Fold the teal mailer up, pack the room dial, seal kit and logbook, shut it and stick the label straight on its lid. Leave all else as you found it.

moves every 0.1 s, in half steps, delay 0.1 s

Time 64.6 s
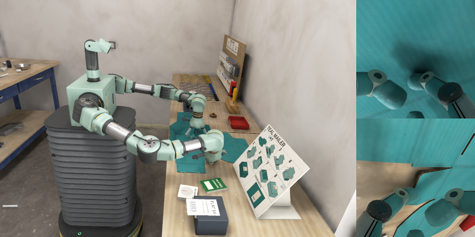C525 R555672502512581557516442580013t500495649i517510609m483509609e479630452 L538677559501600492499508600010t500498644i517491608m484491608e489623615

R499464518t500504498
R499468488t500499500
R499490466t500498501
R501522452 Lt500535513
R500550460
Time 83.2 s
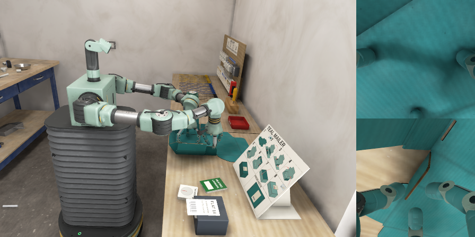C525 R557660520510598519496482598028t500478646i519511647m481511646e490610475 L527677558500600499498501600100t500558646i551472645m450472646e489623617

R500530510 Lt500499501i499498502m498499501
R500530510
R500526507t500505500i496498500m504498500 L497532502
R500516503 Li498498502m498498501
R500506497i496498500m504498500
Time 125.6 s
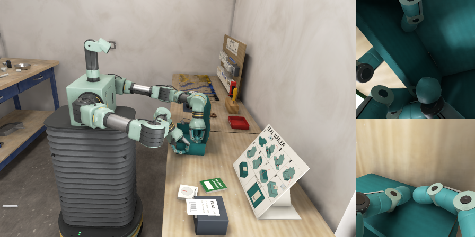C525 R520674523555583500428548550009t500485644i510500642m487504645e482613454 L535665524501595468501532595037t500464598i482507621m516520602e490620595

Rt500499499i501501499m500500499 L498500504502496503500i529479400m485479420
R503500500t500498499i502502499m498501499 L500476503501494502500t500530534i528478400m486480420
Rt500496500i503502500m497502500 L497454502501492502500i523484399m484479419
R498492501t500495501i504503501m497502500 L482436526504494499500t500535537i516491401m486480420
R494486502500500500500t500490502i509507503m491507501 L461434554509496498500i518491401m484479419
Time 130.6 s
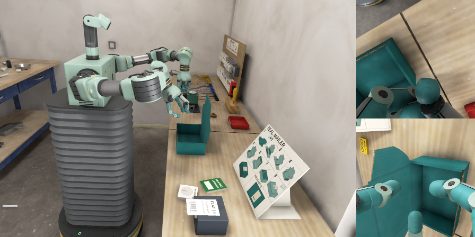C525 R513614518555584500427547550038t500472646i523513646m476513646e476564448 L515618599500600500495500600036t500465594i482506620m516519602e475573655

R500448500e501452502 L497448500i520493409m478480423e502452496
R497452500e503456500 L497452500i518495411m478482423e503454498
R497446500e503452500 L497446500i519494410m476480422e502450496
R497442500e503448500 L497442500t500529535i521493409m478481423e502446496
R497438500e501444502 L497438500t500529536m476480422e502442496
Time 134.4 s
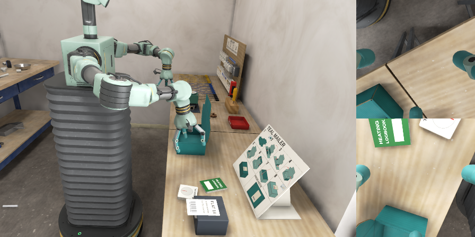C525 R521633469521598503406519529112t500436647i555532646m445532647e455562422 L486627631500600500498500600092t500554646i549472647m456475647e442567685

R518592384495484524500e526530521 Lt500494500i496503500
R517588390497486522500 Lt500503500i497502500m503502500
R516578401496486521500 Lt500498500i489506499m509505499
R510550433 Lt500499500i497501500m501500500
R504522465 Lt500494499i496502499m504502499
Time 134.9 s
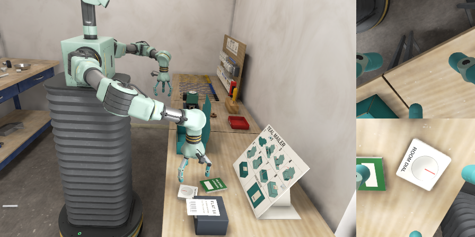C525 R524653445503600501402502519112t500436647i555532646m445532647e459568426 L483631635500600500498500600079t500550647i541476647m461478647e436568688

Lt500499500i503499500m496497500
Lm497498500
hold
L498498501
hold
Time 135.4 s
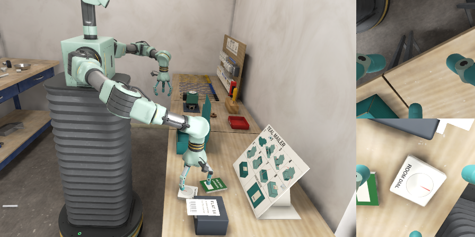C525 R525656440500600500401500516112t500436647i555532646m445532647e460570427 L482631635500600500498500600077t500547647i540477646m460477646e436568688

hold
L498498501
L498498501
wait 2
R493524510
R490552520
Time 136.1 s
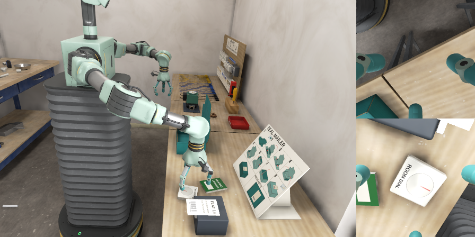C525 R525656441500600500401500516112t500436647i555532646m445532647e460570427 L483631635500600500498500600077t500547647i540477646m460477646e436568688

R486572528
R489574526
R492568519
R493562510
R496552505 L497498500
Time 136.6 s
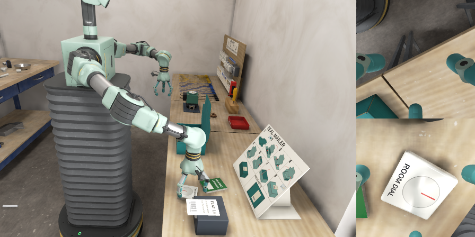C525 R523671445500600500401500516112t500436647i555532646m445532647e462577430 L483631635500600500498500600077t500547647i540477646m460477646e436568688

R496540501t500507500i495497500m504498500
Rt500515500i489493500m510494500
R497508500i489493500m510494500
Rt500508500i489493500m510494500
Ri489494500m511494500
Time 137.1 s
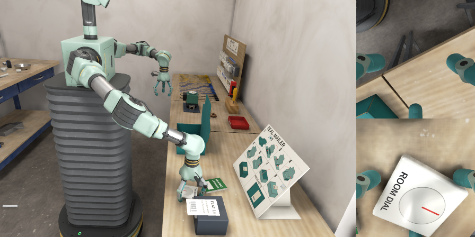C525 R523677445500600500401500516090t500449647i547526646m452527646e463582433 L483631635500600500498500600077t500547647i540477646m460477646e436568688

Rt500501500i500501500m500501500
Rt500504500m500501500
hold
Rt500505500m500501500
Rt500505500
Rt500502499i495497500m505498500
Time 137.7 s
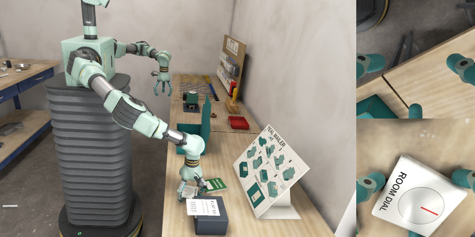C525 R523677445500600500401500516087t500454647i547526646m452527646e463582433 L483631635500600500498500600077t500547647i540477646m460477646e436568688

Rt500505499i489494500m510494500
Rt500509498i483491499m516491499
Rt500510498m516491498
R498496501
R498488501
R498474501m516493499
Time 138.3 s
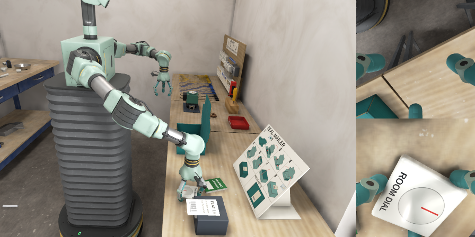C525 R523677445500600500401500516082t500457646i545525646m454525646e463582433 L483631635500600500498500600077t500547647i540477646m460477646e436568688

R499450498
R499432506
R500430540500498500500
R498440581500496500500
R497452612500494500500
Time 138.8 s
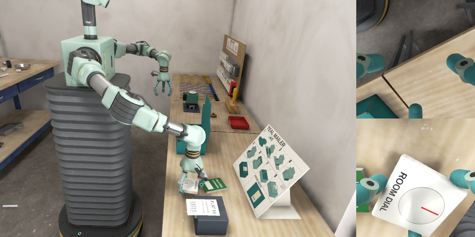C525 R523667448500600500401500516082t500457646i545525647m454525647e462577430 L483631635500600500498500600077t500547647i540477646m460477646e436568688

R496458625500494500500
R495460626500494500500
R492462629501494502500
R489464628501494502500
R486466628500494500500
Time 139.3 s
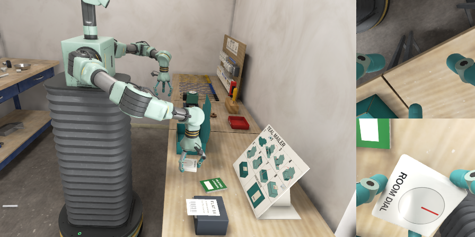C525 R523659474500600500401500512082t500457646i545525647m454525647e468573436 L483631635500600500498500600077t500547647i540477646m460477646e436568688

R486470628500492500500
R486472628
R487476630501494502500
R489480628501494502500e550494583
R492484629500492500500
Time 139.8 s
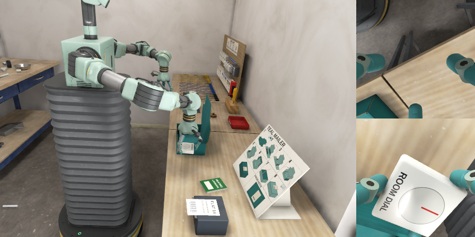C525 R520654502500600500400500507082t500457646i545525647m454525647e478572448 L483631635500600500498500600077t500547647i540477646m460477646e436568688

R494488629500492500500
R498492631502492499500
R503496630502494499500
R507502630502494499500
R513506628500494500500
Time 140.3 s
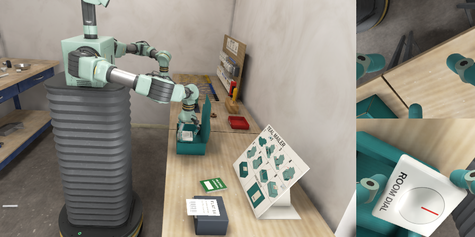C525 R520652530500600500400500502082t500457646i545525647m454525647e487572468 L483631635500600500498500600077t500547647i540477646m460477646e436568688

R518510621500494500500
R520512610
R515508574502496499500
R508504537
hold
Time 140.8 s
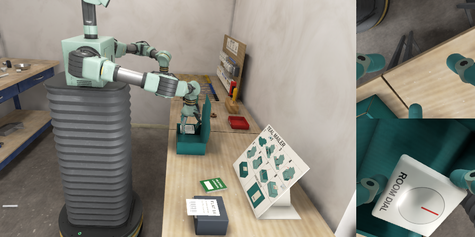C525 R524655552499600500400499498082t500457646i545525647m454525647e491575492 L483632635500600500498500600077t500547647i540477646m460477646e436568688

hold
hold
R496496498
R497508500 L491498512500496500500
R497526500 L477498532500490500500
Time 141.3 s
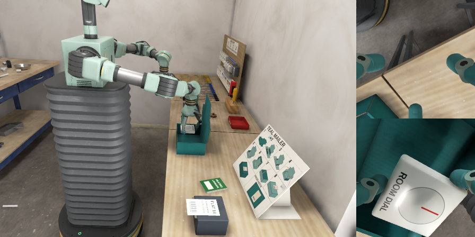C525 R525655553500600500400500498082t500457646i545525647m454525647e491575493 L483631635500600500498500600077t500547647i540477646m460477646e437568688

R498546497 L463496550500484500500
R498554497 L454494559500480500500
R498558497 L452494563500478500500
R499558496 L452494563500478500500
R499556496t500508499i484493498m516494498 L454496565500478500500
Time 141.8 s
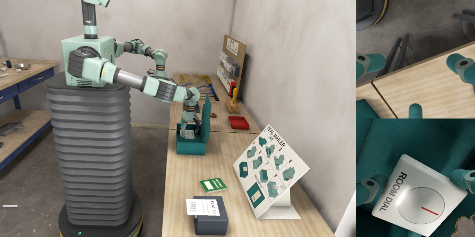C525 R525665553500600500400500498082t500457646i545525647m454525647e490581496 L475631646500600500486500599077t500547647i540477646m460477646e425566692

R500552497 L455496564500478500500
R499544498 L455496564500478500500
R499534498 L452496563500478500500
R498522497t500504500i492497500m508497500 L452496563500478500500
Rt500500499i500500501m500500501 L452494563502478499500
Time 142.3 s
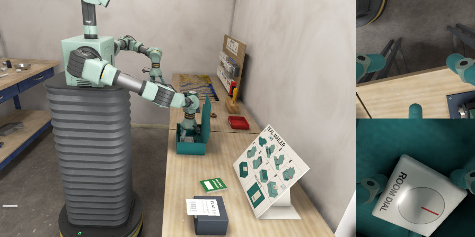C525 R525676553500600500400500498082t500457646i545525647m454526647e488589499 L466631660500600499470501595077t500547647i540477646m460477646e408561696

R496494498t500499500i501501500m499501500 L454494565502478499500
R496480498t500497500i502501500m498501500 L454496565500478500500
R499462498t500496500i503502499m497502499 L454496565500478500500
R499440498t500488500i506504499m494504499 L452496563500480500500e444488495
R497424480500508500500t500488500i506504500m494504500 L454496565501480502500
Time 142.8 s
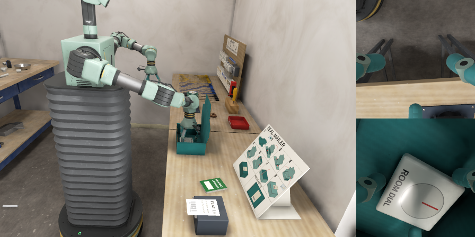C525 R525673553500600500400500498089t500453646i548527647m451527647e488588498 L457631674500600499455501589077t500547647i540477646m460477646e392555696

R495412446500522500500i503502500m497502500 L455494564500478500500
R490410413500538500500i499500500m502500500 L454496562500478500500
R482414393500548500500m503499500 L454494562500478500500
R469422386500554500500 L452494563501478502500
R460432383500558500500 L454494565503478500500
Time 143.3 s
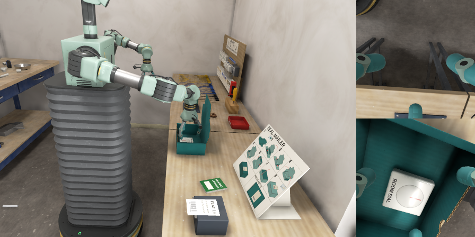C525 R523656539501600500402501519101t500443646i551529646m449530646e490577483 L447630688500600499442501581077t500547647i540477646m460477646e380552694

R450442383500560503500 L454496565502478499500
R442450383500562503500 L454496565502478499500
R435456384500564503500 L454496565500478500500
R430460383500566500500 L454496565500478500500
R427466382500566500500 L454496565500478500500
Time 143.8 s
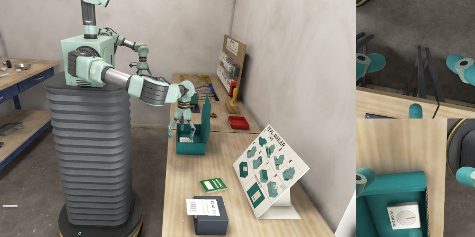C525 R512645515500600500420500560100t500442646i551529646m449529647e482570456 L438630702500600500429500571077t500547647i540477646m460477646e372549692

R425468384500568500500 L452494563500478500500e480502493
R424470385500568503500 L452494563501478502500
R424470385500568503500 L454496562500478500500
R426466385500566500500 L456496561500480500500
R429464386500566500500 L460496557502482499500
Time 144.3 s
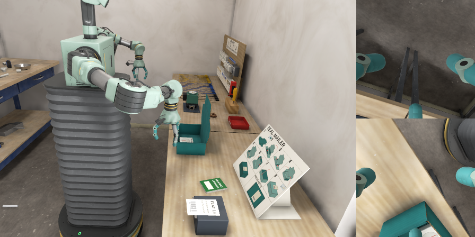C525 R497638490500600500458500591100t500442646i551529646m449529647e465568432 L428630716500600499419501558077t500547647i540477646m460477646e367549690

R438462394500562500500 L464496549503484500500
R449466408500554503500 L470496540501486502500
R464472435498538501500 L479496528500490500500
R480484463 L488496517500494500500
R491492484500508500500 L495498506
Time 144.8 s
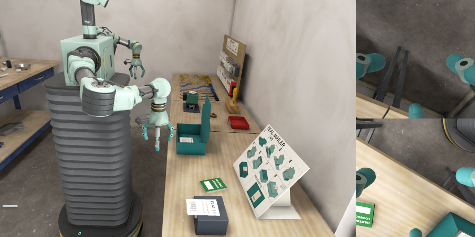C525 R486631471500600500496500600100t500442646i551529646m449529647e445565416 L422629725500600500413500550077t500547647i540477646m460477646e366548689

hold
hold
hold
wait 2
L498496497
R498498497 L496494495
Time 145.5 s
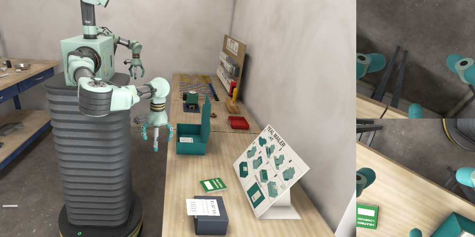C525 R485631470500600500498500600100t500442646i551529646m449529647e442565415 L422629726500600500413500549077t500547647i540477646m460477646e366548689

hold
hold
hold
hold
B501500496
B504500489
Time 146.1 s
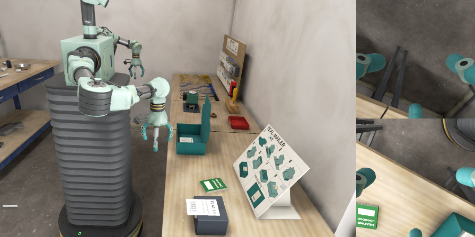C525 R485631470500600500498500600100t500442646i551529646m449529647e442565415 L422629725500600500413500549077t500547647i540477646m460477646e365548689

B507500479
B510499471
B513499463
B515499456
B517499449
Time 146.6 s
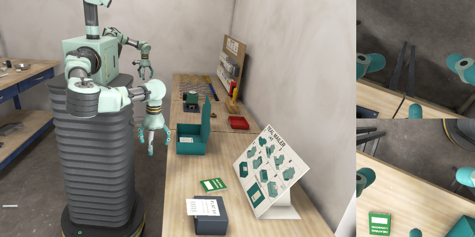C525 R482631461500600500508500600100t500442646i551529646m449529647e435565411 L444629721500600500418500557077t500547647i540477646m460477646e381548691

B520499442
B522498436
B524498431
B525498426
B526498422
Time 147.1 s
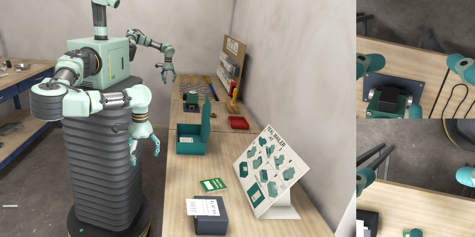C525 R470631441500600500530500595100t500442646i551529646m449529647e414565403 L492629703500600500433500575077t500547647i540477646m460477646e422548688

B527497419
B528497417
B529497415
B529497415
B529497416
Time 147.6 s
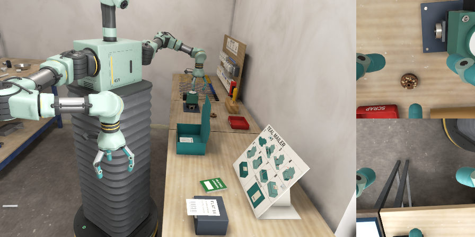C525 R448631420500600500558500582100t500442646i551529646m449529647e384565400 L548629663500600500459500591077t500547647i540477646m460477646e476548670

B528497417
B528497418
B527498421
B525498425
B523498430
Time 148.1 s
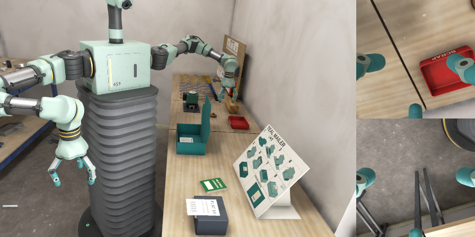C525 R421631406500600500579500561100t500442646i551529646m449529647e354565407 L589629609500600500488500599077t500547647i540477646m460477646e523548636

B522498435
B520498441
B518499448
B515499455
B513499462
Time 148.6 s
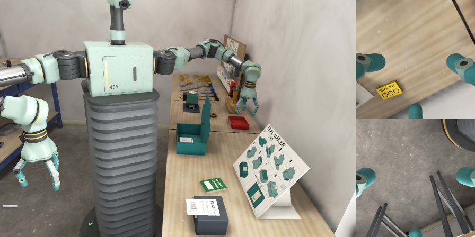C525 R400631401500600500591500542100t500442646i551529646m449529647e333565418 L608629562500600500510500600077t500547647i540477646m460477646e550548602

B510499470
B508500478
B505500487
hold
hold
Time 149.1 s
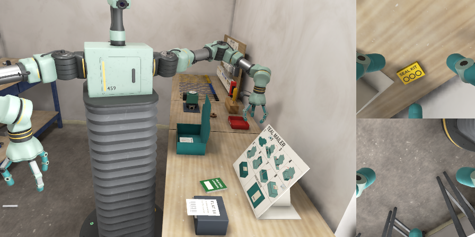C525 R391631401500600500594500534100t500442646i551529646m449529647e325565424 L612629543500600500518500598077t500547647i540477646m460477646e560548585

hold
hold
hold
L499498498
hold
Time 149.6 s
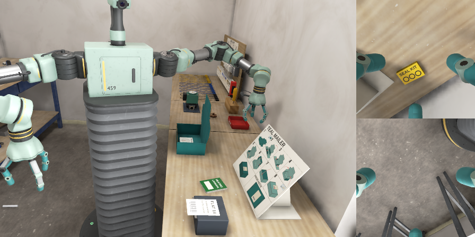C525 R391631401500600500594500534100t500442646i551529646m449529647e325565424 L612629544500600500518500598077t500547647i540477646m460477646e560548585

hold
hold
L514530485
L532562466
L546588451
L552596449500498500500
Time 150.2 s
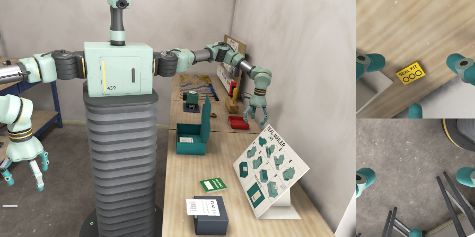C525 R391631401500600500594500534100t500442646i551529646m449529647e325565424 L614633541500600500518500598077t500547647i540477646m460477646e562550582

L552596449
L550594450
L547592452500498497500
L544590455
L535584464
